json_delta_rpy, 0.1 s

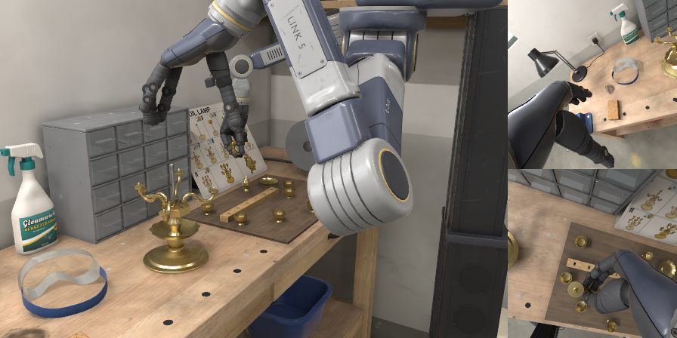R 465 -262 201, -48 46 -75, 66 -37 -65, 5, tips 16 36 125, 24 56 125, 7 56 125, -10 43 56, -22 41 51. L 322 373 413, 0 0 -100, -100 0 0, 96, tips 15 12 123, 21 -106 124, 4 -106 125, -13 -107 122, -28 -104 102. Base. Camera 47 1016 536, 27 -92 -28, -96 -28 0

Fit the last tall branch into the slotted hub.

{"right": {"position": {"x": 1.2, "y": 16.5, "z": 5.9}, "rotation": {"roll": -0.1, "pitch": 0.0, "yaw": 6.1}, "grip": 0.00}}
